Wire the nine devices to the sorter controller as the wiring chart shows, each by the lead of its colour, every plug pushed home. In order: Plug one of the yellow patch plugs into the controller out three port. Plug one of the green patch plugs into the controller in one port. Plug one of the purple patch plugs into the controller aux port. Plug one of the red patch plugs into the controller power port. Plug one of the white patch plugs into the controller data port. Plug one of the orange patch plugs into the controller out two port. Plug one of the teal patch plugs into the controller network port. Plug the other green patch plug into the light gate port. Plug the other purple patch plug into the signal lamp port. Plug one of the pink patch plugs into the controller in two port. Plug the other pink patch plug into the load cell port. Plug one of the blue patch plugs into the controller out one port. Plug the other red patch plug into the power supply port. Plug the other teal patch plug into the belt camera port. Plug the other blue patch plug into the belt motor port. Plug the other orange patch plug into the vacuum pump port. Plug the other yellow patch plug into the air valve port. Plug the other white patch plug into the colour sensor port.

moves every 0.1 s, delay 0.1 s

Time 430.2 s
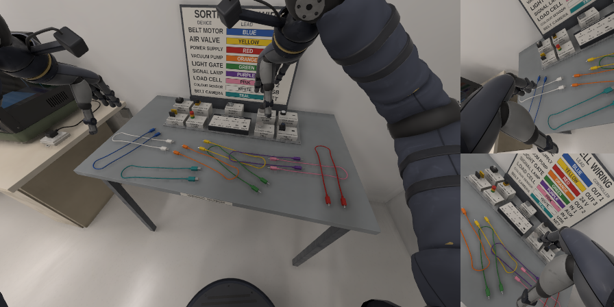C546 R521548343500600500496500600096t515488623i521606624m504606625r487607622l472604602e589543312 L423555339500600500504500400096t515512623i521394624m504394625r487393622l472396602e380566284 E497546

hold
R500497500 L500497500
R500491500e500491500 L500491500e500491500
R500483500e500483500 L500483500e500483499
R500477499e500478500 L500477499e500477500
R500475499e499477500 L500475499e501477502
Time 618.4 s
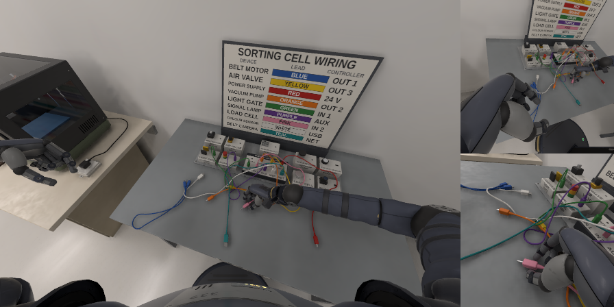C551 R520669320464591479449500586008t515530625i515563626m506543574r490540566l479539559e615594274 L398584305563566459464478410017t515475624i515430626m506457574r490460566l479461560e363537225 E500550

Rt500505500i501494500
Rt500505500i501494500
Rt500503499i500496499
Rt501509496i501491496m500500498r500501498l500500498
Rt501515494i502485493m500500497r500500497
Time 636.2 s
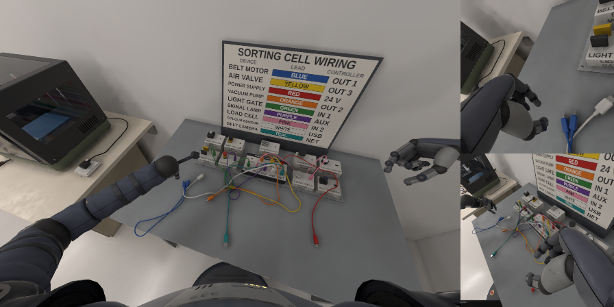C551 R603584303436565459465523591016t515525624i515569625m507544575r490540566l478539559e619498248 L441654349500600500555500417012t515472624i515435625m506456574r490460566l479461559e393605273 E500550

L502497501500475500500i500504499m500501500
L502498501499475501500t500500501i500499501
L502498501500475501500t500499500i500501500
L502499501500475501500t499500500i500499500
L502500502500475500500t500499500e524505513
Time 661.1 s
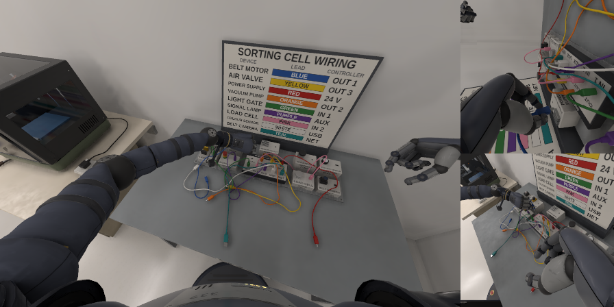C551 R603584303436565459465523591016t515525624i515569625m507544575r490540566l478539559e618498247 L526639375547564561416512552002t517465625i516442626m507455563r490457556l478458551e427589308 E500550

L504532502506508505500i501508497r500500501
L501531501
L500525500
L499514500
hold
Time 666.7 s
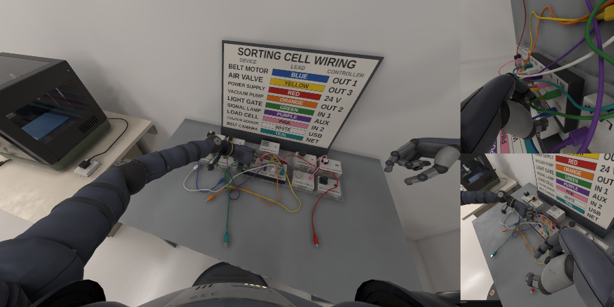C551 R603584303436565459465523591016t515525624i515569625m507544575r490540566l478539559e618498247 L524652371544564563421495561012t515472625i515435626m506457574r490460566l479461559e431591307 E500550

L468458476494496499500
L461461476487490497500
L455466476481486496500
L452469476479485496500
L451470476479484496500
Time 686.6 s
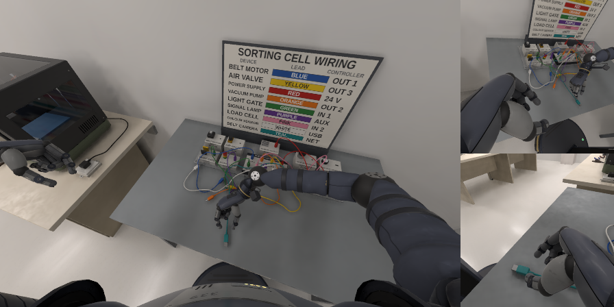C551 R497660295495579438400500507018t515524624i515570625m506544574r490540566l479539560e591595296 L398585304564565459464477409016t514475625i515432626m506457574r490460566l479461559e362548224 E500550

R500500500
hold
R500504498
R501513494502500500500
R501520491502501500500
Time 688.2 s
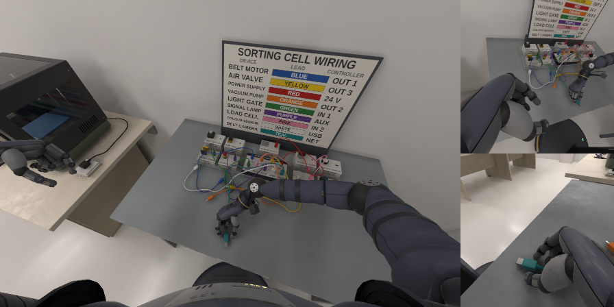C551 R497670290495580440400500508014t517526625i516565626m506544574r490540566l479539560e590599293 L398585304564565459464477409016t514475625i515432626m506457574r490460566l479461559e362548224 E500550

Ri500495500
Rt498504500i500494500
Rt499504500i501494500
Rt499502500i500497500
Rt499505498i501493497l500500499
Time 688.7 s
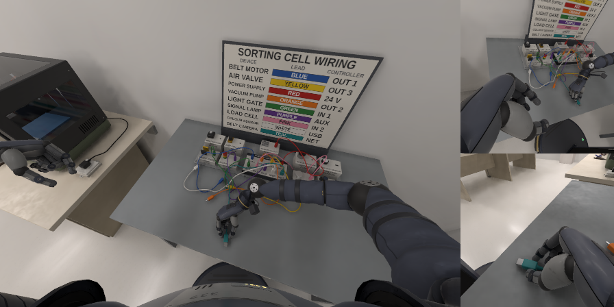C551 R496670290495580440400499508006t516531625i516560627m506544574r490540566l479539560e590599293 L398585304564565459464477409016t514475625i515432626m506457574r490460566l479461559e362548224 E500550

R501502499t500511496i502488495m500500497r500500497l500500498
Rt500516494i502483493l501500497
Ri502485495m500500497r500500497
Rm500500497r500500497l501501497
Rm500500497r500500497
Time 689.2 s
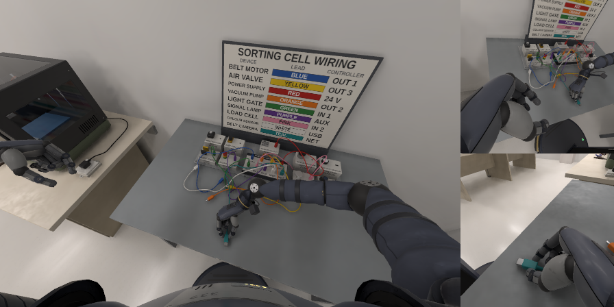C551 R497670290495580440400499508004t517532624i516559625m506544571r490540563l479539557e590599293 L398585304564565459464477409016t514475625i515432626m506457574r490460566l479461559e362548224 E500550

Rm500500497l500500498
Rm500500497r500501497l500500498
R501497499
R503488500m500500497r500501497l500501498
R507476503501500499500t501511497i502489496m500500497l500501498
R515467507502500499500t500506499i501494498r500501498
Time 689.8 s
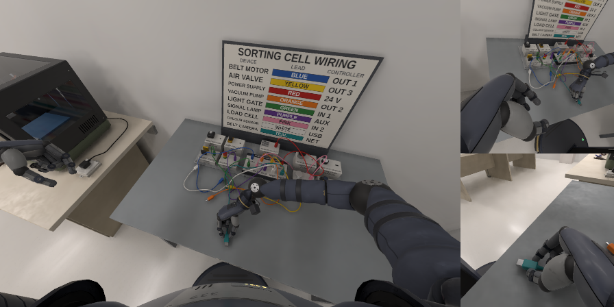C551 R497668290495580440400499508004t516532624i516559626m507544567r490541558l479540553e591598294 L398585304564565459464477409016t514475625i515432626m506457574r490460566l479461559e362548224 E500550

R526462509505500499500t500507498i501493497m500501498l500501499
R537461513511501498500t501509498i502491497r500502499
R546464516517501498500t501511497i502489497l500501499
R551469517519501497500t501513496i502488496m500500499
R553474517520502496500t502514496i502486495
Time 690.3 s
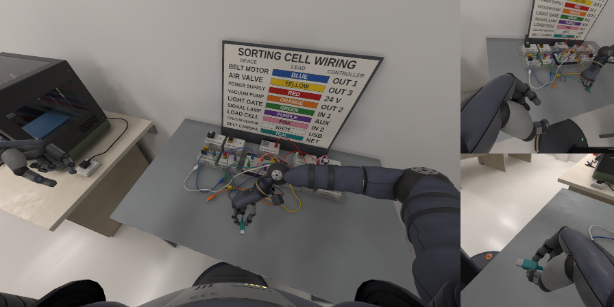C551 R514648296497589455400501509005t516532624i516559625m507545564r490542556l478542551e609581291 L398585304564565459464477409016t514475625i515432626m506457574r490460566l479461559e362548224 E500550

R554479518521502496500t502515495i502485494
R555482519521501496500
R555485520521501496500
R556488520521502497500
R557491519521502497500
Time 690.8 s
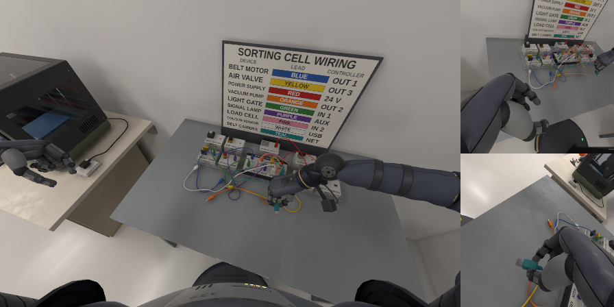C551 R544637308503600494401504514005t516532624i516559625m507545563r490543556l478542551e630565269 L398585304564565459464477409016t514475625i515432626m506457574r490460566l479461559e362548224 E500550

R557493519521501496500t501511497i502489497
R557495520520501496500t501506498i501494498
R557497520520502496500
R558499521521502496500m500500501l501500501
R554501520520502497500r499500501
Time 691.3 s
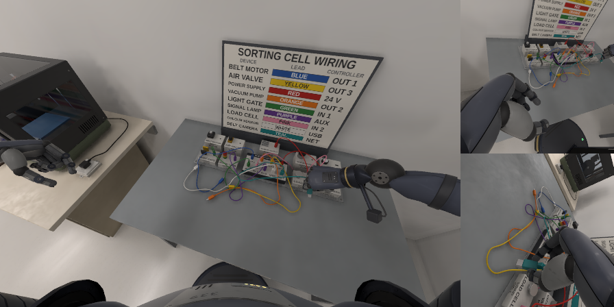C551 R576633320510594533402504519005t515532624i516560626m507545563r490543556l478542551e638555244 L398585304564565459464477409016t514475625i515432626m506457574r490460566l479461559e362548224 E500550

R546503516516501497500
R540504514514501497500
R536504513513501498500
R530506511512501498500
R525506510511501498500
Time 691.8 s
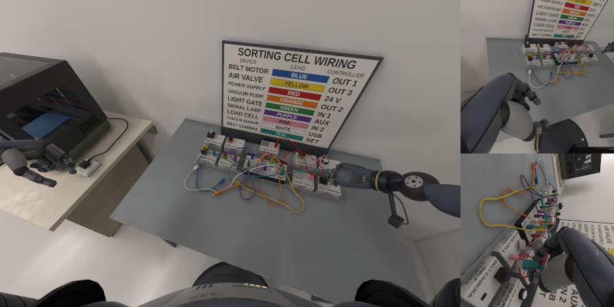C551 R601634330516579559403502523005t515532624i516560625m507545564r490543557l479542552e639552235 L398585304564565459464477409016t514475625i515432626m506457574r490460566l479461559e362548224 E500550

R524507509510501498500
R523507509510500498500
R519511507509500498500
R514518505507501498500
R510523504506501499500
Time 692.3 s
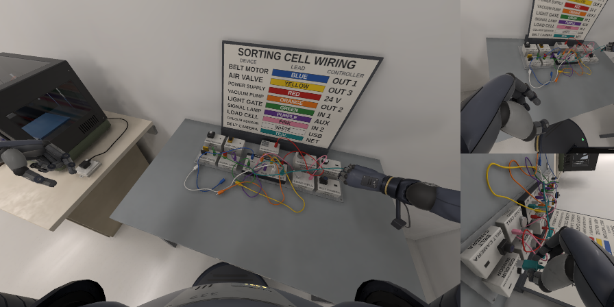C551 R614639335519567572403501524005t515532624i516560625m507545564r490543557l479542552e639553237 L398585304564565459464477409016t514475625i515432626m506457574r490460566l479461559e362548224 E500550

R508525503505501499500t503506499l500499500
R505525502
R502522501
R500512500501500500500
hold
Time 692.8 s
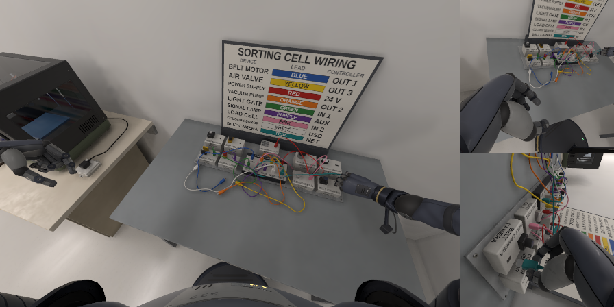C551 R618651336521561576403501526005t517532624i516560625m507545564r490543557l478541552e638559245 L398585304564565459464477409016t514475625i515432626m506457574r490460566l479461559e362548224 E500550

hold
hold
R500500500
hold
R501502501499501502500
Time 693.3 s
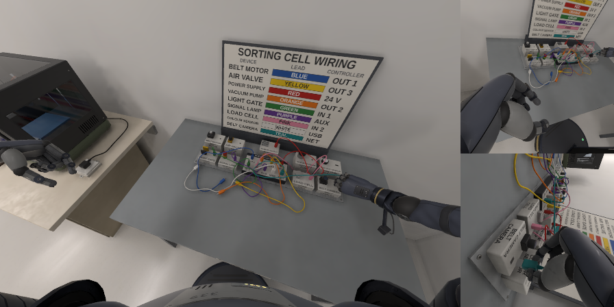C551 R618652336521561577403501526005t517532624i516560625m507545564r490543557l478541552e638559246 L398585304564565459464477409016t514475625i515432626m506457574r490460566l479461559e362548224 E500550

R502505502498502506500
R501506501498501505500
R500506500499500502500
R500505500
R500504500
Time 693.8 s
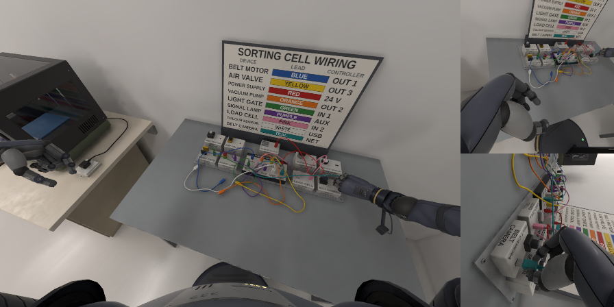C551 R618655337518564575404496527005t517532624i516560625m507545564r490543557l478541552e637560248 L398585304564565459464477409016t514475625i515432626m506457574r490460566l479461559e362548224 E500550

R500503500e499499506
Re499498505
Rt501506498
hold
Rt502508498i501491497
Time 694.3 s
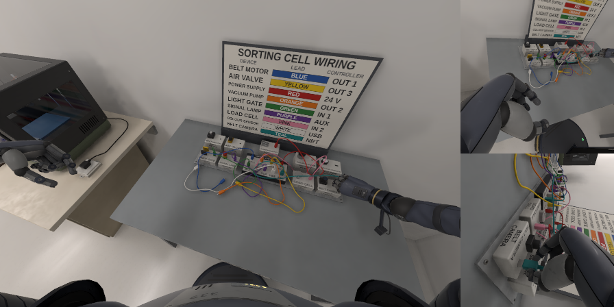C551 R618656337518564575404496527005t516532624i516560625m507545564r490543557l478541552e637561250 L398585304564565459464477409016t514475625i515432626m506457574r490460566l479461559e362548224 E500550

Rt502509498i501490497r500500499
R501500499t502513497i502486496l500501499
R502500499t502514496i502485495m500500499
R502502499
R502505499
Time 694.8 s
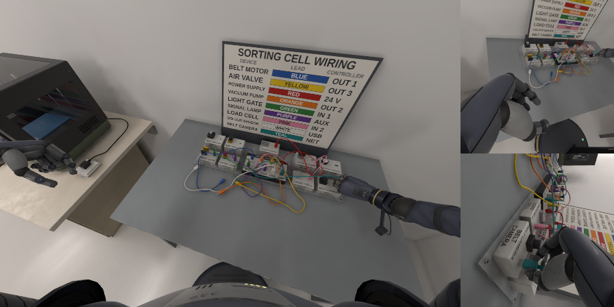C551 R619656337518564575404496527004t516533624i515560626m507545563r490543556l478542551e637561249 L398585304564565459464477409016t514475625i515432626m506457574r490460566l479461559e362548224 E500550

R503508500t503515495i503482493
R505509500t503518493i504479491
R505510499t504521492i505476490
R505511499t504524491i505473488
R506510499t504526489i506469485
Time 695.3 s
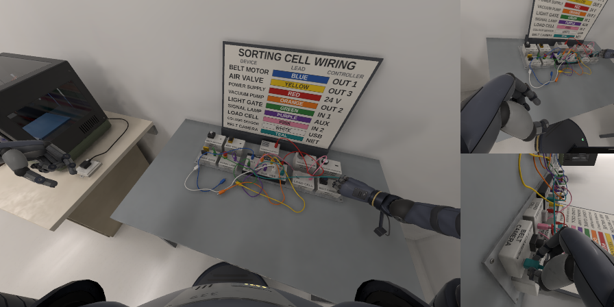C550 R620659337518563575404495527003t516535623i515560626m507545563r490543556l478542551e637562251 L398585304564565459464478409016t514475625i515432626m506457574r490460566l479461559e363548224 E500550

R507507499t504528488i507468484
R504504499
R501501500t504526488
R500500500t504527488
R500500500
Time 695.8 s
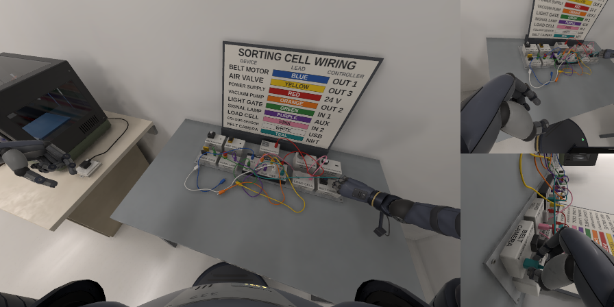C551 R619659337518563575404496527003t516535624i515560626m507545563r490543556l478542551e637562251 L398585304564565459464477409016t514475625i515432626m506457574r490460566l479461559e362548224 E500550

hold
hold
Rt502519493i504478491
Rt501505499i501495499
Rt500499500i500501500
Rt500498500i500502500
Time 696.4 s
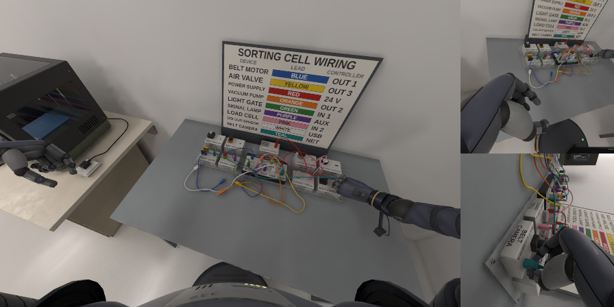C551 R619659336518564575404496527004t516534624i515561626m507545563r490543556l478542551e637562251 L398585304564565459464477409016t514475625i515432626m506457574r490460566l479461559e362548224 E500550

Rt500497500i500503500
Rt500494500i500504499m500500501r500500501l500500501
Ri500504499m500499505r500499502l501498503
Rt499496500i499504499m500499504r500498506l501497504
Rt499498500i500501500m500499507r500499504l501499504
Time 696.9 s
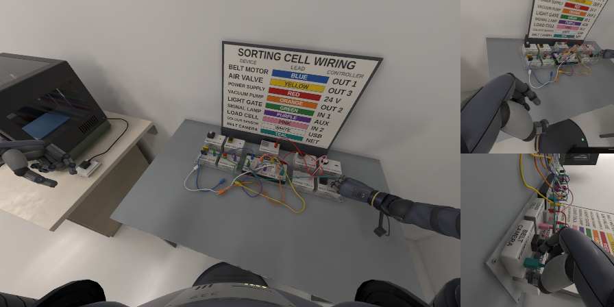C551 R619659336519564575404496527013t516528624i515567625m507544565r490542558l478541553e637562251 L398585304564565459464477409016t514475625i515432626m506457574r490460566l479461559e362548224 E500550

Rl500500502
R499498499m499501504r500500502l500500502
R498491494i500499500m499500502
R497484488m500500502r500500502
R496477481m500500502r500500502l501500502
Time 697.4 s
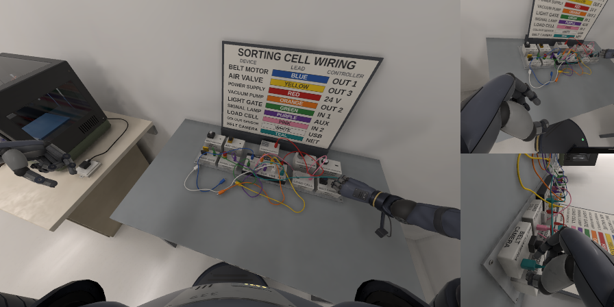C551 R618656334519564575404496527014t515527624i515568625m506544571r490541563l478539557e637561249 L398585304564565459464477409016t514475625i515432626m506457574r490460566l479461559e362548224 E500550

R494470477t500498500i500501500m500500502r500500502
R494461477m500500502r500500502
R493456480497502503500l500500501
R494459485491505507500r500499501l500500501
R495464489486507509500r500499501
